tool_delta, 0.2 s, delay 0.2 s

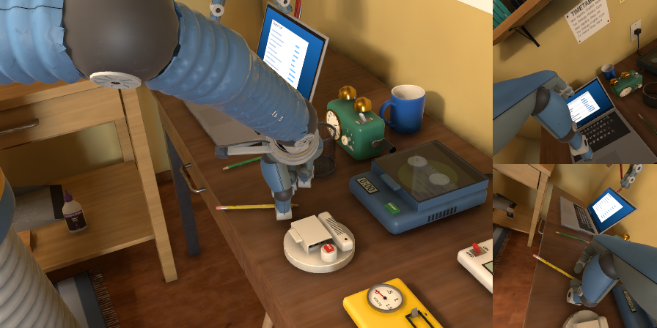R 13 724 912, 0 100 0, 5 0 100, 7, tips 30 51 176, 32 99 178, 11 70 120, -19 65 107. L -30 451 1316, 0 100 0, -93 0 -37, 154, tips 26 17 196, 37 -167 198, 7 -168 200, -22 -169 194. Camera 732, -5 56 83, 100 9 0

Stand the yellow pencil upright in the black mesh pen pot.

R500500512500500500501t500500500i500500501m500500500r500500500 L500501500500500500500
